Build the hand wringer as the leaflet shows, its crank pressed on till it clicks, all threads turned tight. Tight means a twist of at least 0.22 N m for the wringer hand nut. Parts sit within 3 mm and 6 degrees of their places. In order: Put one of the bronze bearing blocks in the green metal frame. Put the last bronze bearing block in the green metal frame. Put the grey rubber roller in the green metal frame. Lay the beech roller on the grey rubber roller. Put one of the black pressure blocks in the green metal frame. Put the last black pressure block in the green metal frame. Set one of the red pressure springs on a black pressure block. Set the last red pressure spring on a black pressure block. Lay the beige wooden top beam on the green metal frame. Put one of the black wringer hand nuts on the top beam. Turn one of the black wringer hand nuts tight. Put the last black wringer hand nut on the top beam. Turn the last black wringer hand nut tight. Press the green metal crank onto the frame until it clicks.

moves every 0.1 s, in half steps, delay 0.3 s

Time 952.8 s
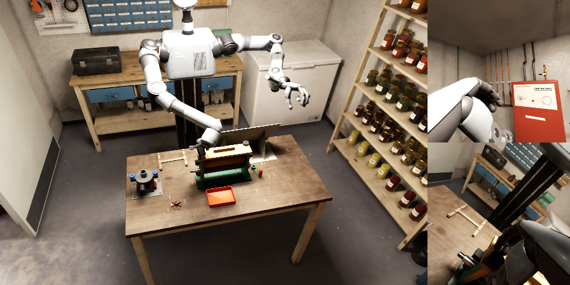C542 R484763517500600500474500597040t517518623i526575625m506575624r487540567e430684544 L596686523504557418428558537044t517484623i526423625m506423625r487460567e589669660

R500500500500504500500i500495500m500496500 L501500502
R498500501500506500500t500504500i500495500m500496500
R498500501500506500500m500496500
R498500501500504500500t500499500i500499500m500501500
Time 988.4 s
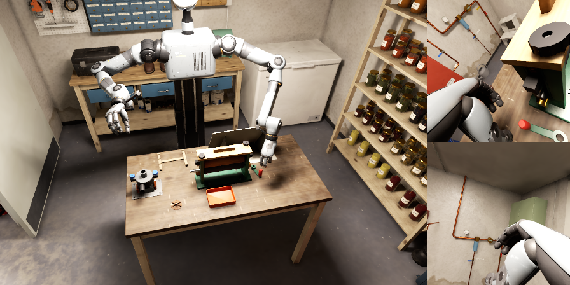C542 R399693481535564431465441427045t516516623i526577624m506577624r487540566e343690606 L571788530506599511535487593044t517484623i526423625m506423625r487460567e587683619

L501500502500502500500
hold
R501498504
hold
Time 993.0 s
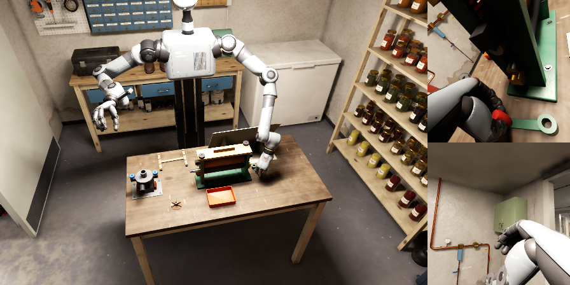C542 R390687477531558424450442435045t516516623i526577624m506577624r487540566e345694606 L570811531508599513552485584012t516467622i525438625m506440625r487459560e577698608

L501486502
L500468500r500499499
L501444497
L498436501
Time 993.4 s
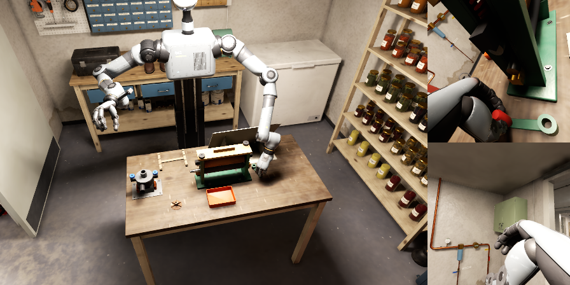C542 R390687477531558424450442435045t516516623i526577624m506577624r487540566e345694606 L570811532508599513552485584012t516467622i525438625m506440625r487458557e577698608

L498454501
hold
L499496498
R497500499
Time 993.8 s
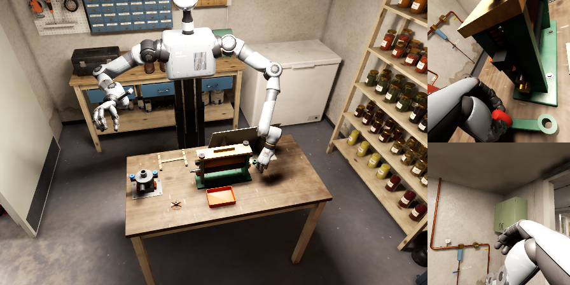C542 R391687477531558424450442435045t516516623i526577624m506577624r487540566e345694606 L570800532508599513552485584012t516467622i525438625m506440625r486458556e582690611

R498500501
hold
R501498502
hold
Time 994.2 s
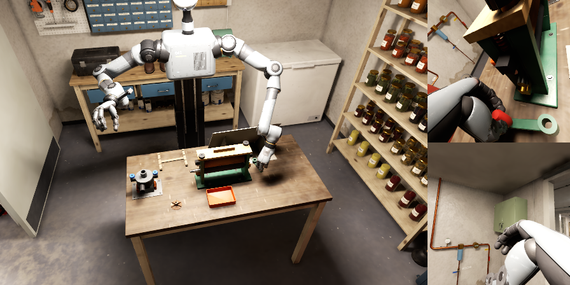C542 R390687477531558424450442435045t516516623i526577624m506577624r487540566e345694606 L570799531508599513552485584012t516467622i525438625m506440625r486458556e583689612

R502500499
L501500502
hold
Lt508460479m500524485
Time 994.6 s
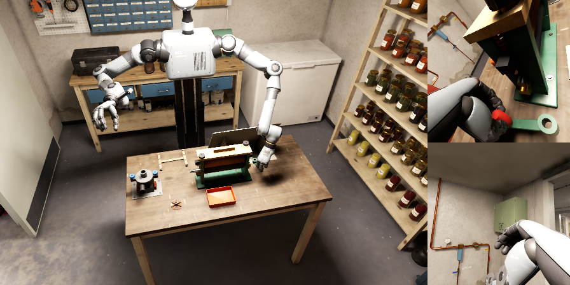C542 R390687477531558424450442435045t516516623i526577624m506577624r487540566e345694606 L570799532508599513552485584012t516467622i525438625m506440625r486458556e583689612

hold
hold
L500448500e518460509
L499398498
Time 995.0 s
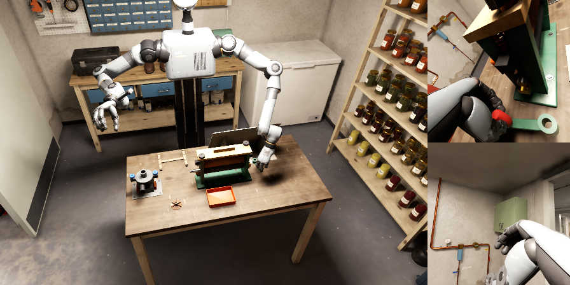C542 R391687477531558424450442435045t516516623i526577624m506577624r487540566e345694605 L570799532508599513552485584012t516468622i525438625m506441625r486458556e583689612

L501374497500498500500
L497378503
L498376501
L496378499501500502500
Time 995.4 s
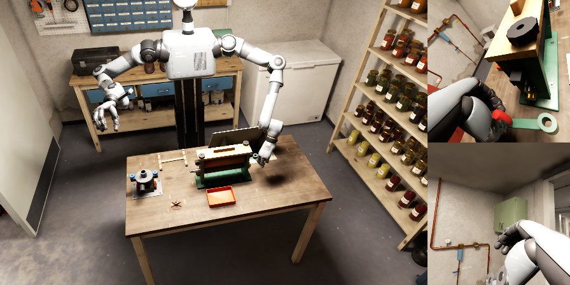C542 R391687477531558424450442435045t516516623i526577624m506577624r487540566e345694606 L570786531508599513551485584012t517468622i525438625m506441625r486458556e587681614

L483380495501498502500
Re500502500 L466386495501498502500e505442521
R498500501 L440400493498498501500
R496500501 L416418491498498501500
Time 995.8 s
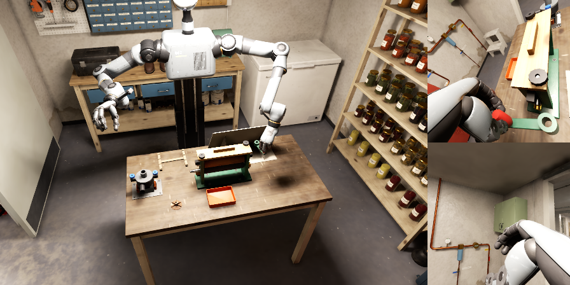C542 R391687477531558424450442435045t516516623i526577624m506577624r487540566e345694605 L569760532508599512551485585012t517468622i525438625m506441625r486458556e591667622

L397446489499496503500
L387470486
L382486484499496503500
L382496484
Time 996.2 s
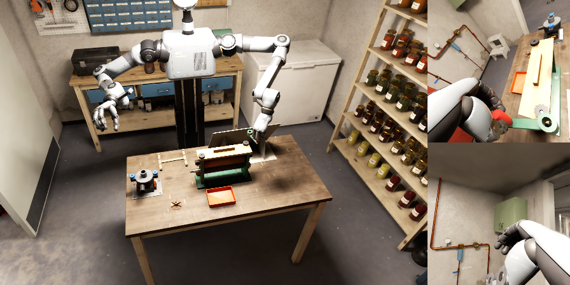C542 R390687477531558424450442435045t516516623i526577624m506577624r487540566e345695606 L555740530507599511549487586012t517468622i525438625m506441625r486458556e591658625

R502500499 L382500488499496503500e481538441
L380498489497496503500e476536436
L379498487496496501500
L382500488498496501500
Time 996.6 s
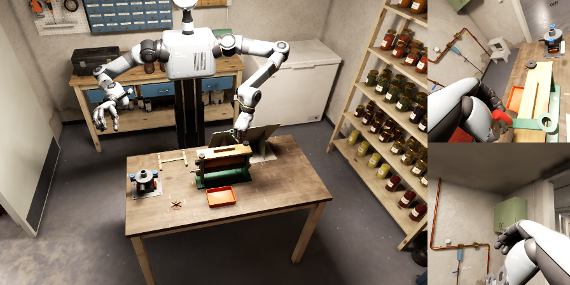C542 R390687477531558424450442435045t516516623i526577624m506577624r487540566e345695606 L530738527506599511547488587012t517468622i525438625m506441625r486458556e590663616

L381500487497496503500
L381498487
L382498488499498503500e434534426
L382500488498496501500e426528428
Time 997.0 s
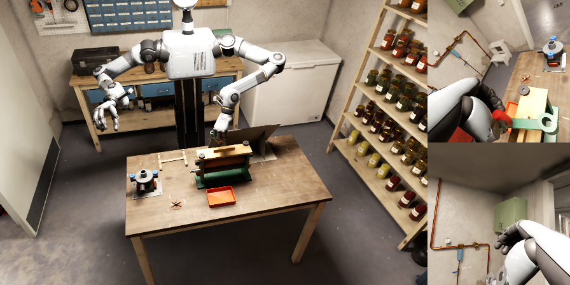C542 R390687477531558424450442435045t516516623i526577624m506577624r487540566e345695606 L504738524505599509544489589012t517468622i525438625m506441625r486458556e583672601

L380500489496496501500e419528433
L380504489e413526439
L386520489497496503500e408530449
L392536487
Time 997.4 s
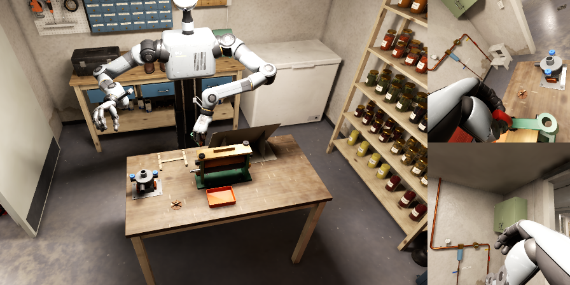C542 R391687477531558424450442435045t516516623i526577624m506577624r487540566e345695606 L478738521504600508542491590012t517468622i525438625m506441625r486458556e569680585

L408564492
L428586493498498501500
L456606496497496503500
L478616499e461552516
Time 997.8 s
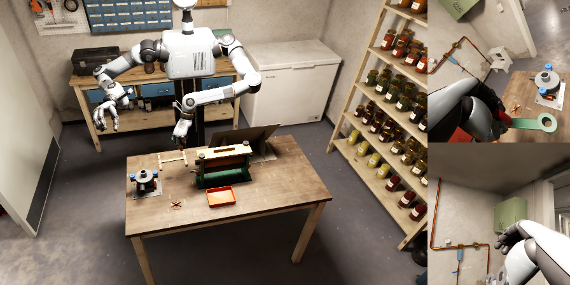C542 R390687477531558424450442435045t516516623i526577624m506577624r487540566e345695606 L454743518502600507541493591012t517468622i525438625m506441625r486458556e550687574

L494622502e469548519
L503622501e470550523
L505622502e466552529
L505620502e460550531
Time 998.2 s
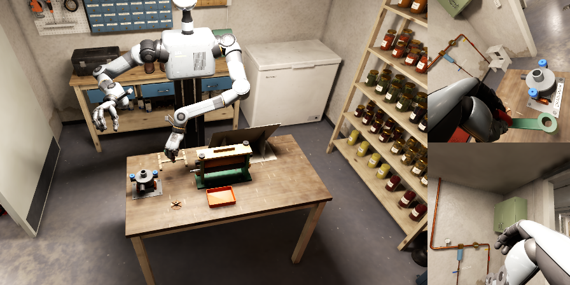C542 R390687477531558424450442435045t516516623i526577624m506577624r487540566e345695606 L445766517502600506539494592012t517468622i525438625m506441625r486458556e536697574

L505614502498498501500e456546532
R499500503 L505604502e452542532
L503584503e455532528
L505564502t507461480i498527488m500525485
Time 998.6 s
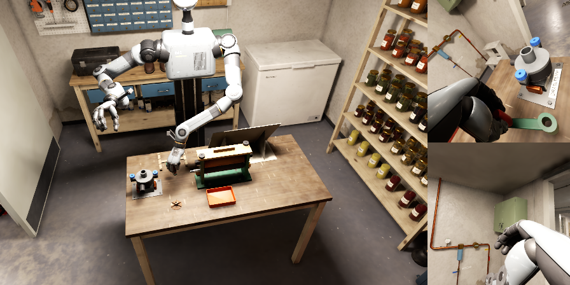C542 R390687477531558424450442435045t516516623i526577624m506577624r487540566e345695606 L445792517501600505539495592012t517468622i525438625m506441625r486458556e528708579

L507536502
hold
R502498499
hold
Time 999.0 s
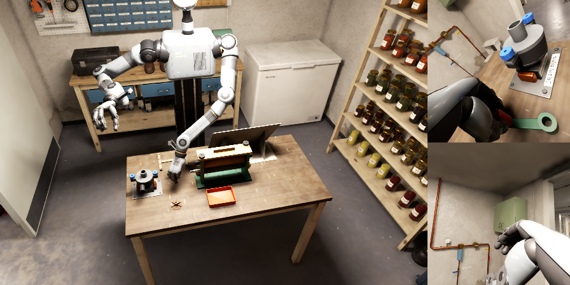C542 R390687477531558424450442435045t516516623i526577624m506577624r487540566e345695606 L445808517501600505538495592012t517468622i525438625m506441625r486458556e517715585

hold
hold
L503502508
L505506515
L505510515
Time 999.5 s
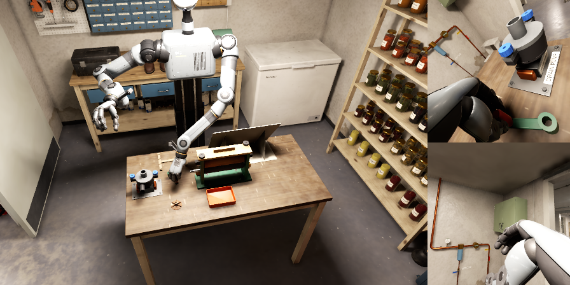C542 R390687477531558424450442435045t516516623i526577624m506577624r487540566e345695606 L445808517501600505538495592011t517468623i525438625m506441625r486458556e517715585

L504510511
L504512505
L501510502
L500506500
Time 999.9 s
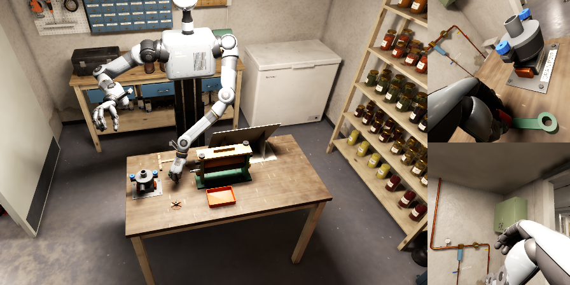C542 R390687477531558424450442435045t516516623i526577624m506577624r487540566e345695606 L446810519501600505538495592011t517468623i525438625m506441625r486458556e518716587

hold
hold
R499502498 L500506500
Lt504469486i498521491m500518489
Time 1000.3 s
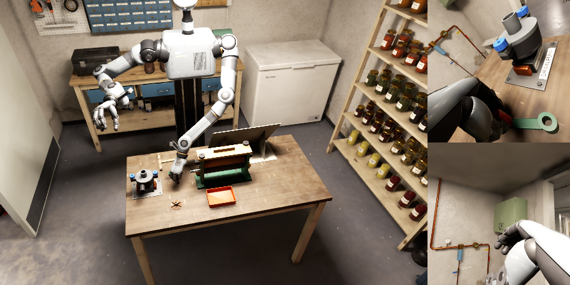C542 R390687478531557424450442435045t516516623i526577624m506577624r487540566e345695606 L446811520501600504538496592011t518468623i525438625m506442625r486458556e517717587

L500504500t501489497i499507498m500507497
L500502500t500501500i500499500m500499500
Lt500501500m500498500
R499500498 L498496501t500501500i500498500m500497500
L498472501t500501500i500498500m500497500
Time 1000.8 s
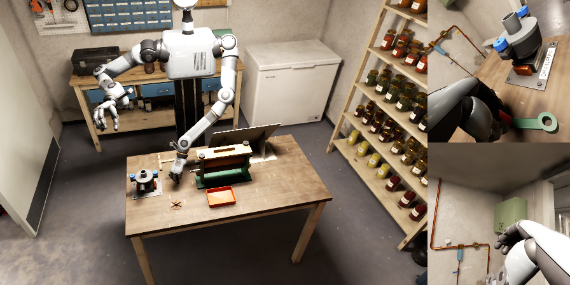C542 R390687478531558424450442435045t516516623i526577624m506577624r487540566e345695606 L446811520501600504538496592012t517469623i525438625m506442625r486458556e517717587

L500444500t500504500i501495500m500493500r500501502
L502430499t500511500i501490500m500487500r500501505e546472473
R504498501 L502434499t500511501i501489500m500486500r500501505
R502500499 L502460499m500491500r500501506
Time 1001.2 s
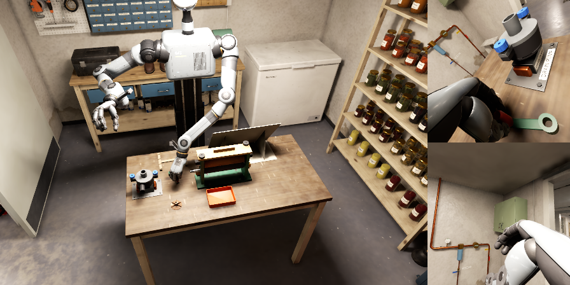C542 R390687477531558424450442435045t516516623i526577624m506577624r487540566e345695606 L446809520501600505538495592018t517472623i525436625m506439625r486458556e519716587

Lt500503500r500501505
Lr500501504
Lr500500503
L503492497501498502500
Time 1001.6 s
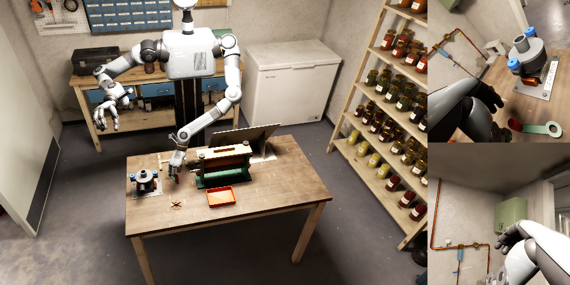C542 R391687477531558424450442435045t516516623i526577624m506577624r487540566e345695606 L446796520501600505538496592041t517482624i526425625m506425625r487459562e527712582

L519454483502484516500
L537412468502470531500
L552396461502464535500e584484511
R506504504501498502500 L560396460502462535500e579484515
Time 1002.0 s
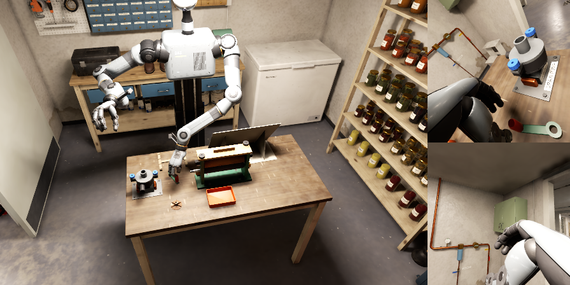C542 R390687477531558424450442435045t516516623i526577624m506577624r487540566e345695606 L446796520500600505538495593042t517483623i526424625m506424625r487460566e528712582

R515538520503484516500 L568406459501464534500e574488525
R526576538509466531500 L579416460497466529500e569492533
R530596549511458537500 L588424461494466525500e564494537
R530596551511458538500 L593432463493468522500e560492538
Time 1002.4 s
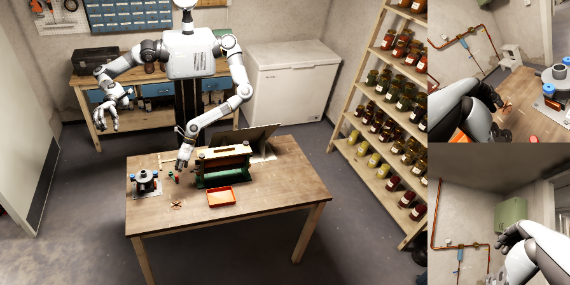C542 R391687478532558425451442435045t516516623i526577624m506577624r487540566e345695606 L455775512476597503514501599042t517483623i526424625m506424625r487459567e544709585

R534598549509458539500 L600438465491470518500e556490538
R537598546509456537500 L606442469493470515500
R537600546508454535500 L610446474492470513500
R536598549506454536500 L610448481491472510500
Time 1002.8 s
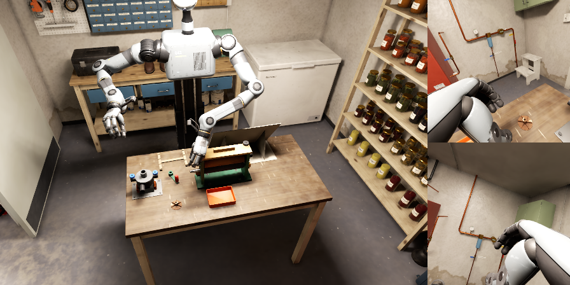C542 R397706487534571438486439422045t516516623i526577624m506577624r487540566e342690614 L473758503458590491489505599042t517483623i526424625m506424625r487459567e558707593

R534598549504454535500 L610450487490474508500e548482547
R534598549500452532500 L611450491487476507500e546478547
R534598549498450530500 L613450495487476505500e542478549
R534598549497450529500 L610450500488476502500
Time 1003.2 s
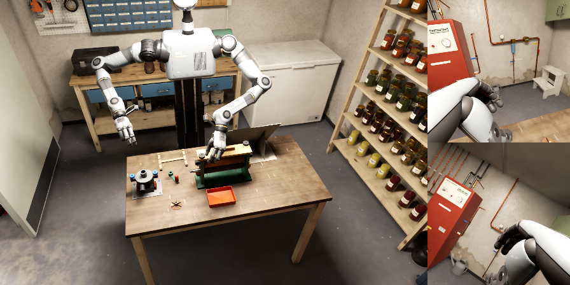C542 R404727498531582453529444422045t516516623i526577624m506577624r487540566e341687616 L496746497453585476467509594042t517483623i526424625m506424625r487459567e569705602

R535600551497450527500 L609448504488478502500
R535600551497448527500 L609448509487478500500
R535600551494448525500e518534473 L607446516487478498500e531470553
R534600549493448522500 L607446520486478496500e531464553
